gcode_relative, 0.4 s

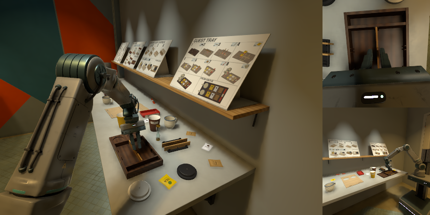R 412 -327 811, -42 -3 -91, -8 100 1, 18. Base. Camera -189 -152 1264, 83 -42 -37, -45 -90 2

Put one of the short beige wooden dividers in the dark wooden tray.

G91 G1 X-7.9 Y-57.2 Z35.0 A-0.5 B4.0 C25.2 S18.0
